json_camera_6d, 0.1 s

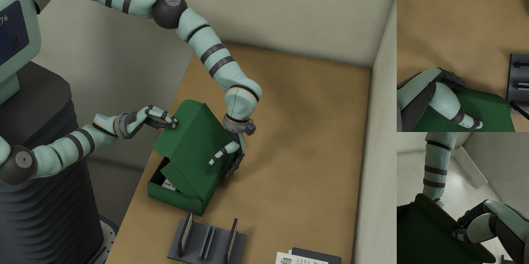R -63 -17 1393, 94 33 -11, 13 -62 -78, 0, tips 15 32 104, 20 45 106, 3 45 104. L 54 93 1424, -63 78 4, -50 -36 -78, 69, tips 12 2 104, 18 -80 106, 2 -78 105. Base. Camera 1211, 0 -66 -75
{"right": {"position": [-0.063, -0.017, 1.393], "rotation": [0.328, -0.714, 0.619, 0.126, -0.616, -0.778], "gripper": 0.000, "thumb": [0.015, 0.032, 0.104], "index": [0.020, 0.045, 0.106], "middle": [0.003, 0.045, 0.104]}, "left": {"position": [0.054, 0.093, 1.424], "rotation": [0.594, 0.512, -0.620, -0.504, -0.364, -0.783], "gripper": 0.069, "thumb": [0.012, 0.002, 0.104], "index": [0.018, -0.080, 0.106], "middle": [0.002, -0.078, 0.105]}, "base": [0.000, 0.000, 0.000]}

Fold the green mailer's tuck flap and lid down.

{"right": {"position": [-0.062, -0.016, 1.393], "rotation": [0.329, -0.714, 0.618, 0.127, -0.615, -0.778], "gripper": 0.004, "thumb": [0.015, 0.030, 0.104], "index": [0.020, 0.047, 0.106], "middle": [0.003, 0.048, 0.104]}, "left": {"position": [0.053, 0.093, 1.424], "rotation": [0.596, 0.515, -0.615, -0.499, -0.363, -0.787], "gripper": 0.067, "thumb": [0.012, 0.002, 0.104], "index": [0.018, -0.081, 0.106], "middle": [0.002, -0.074, 0.105]}, "base": [0.000, 0.000, 0.000]}
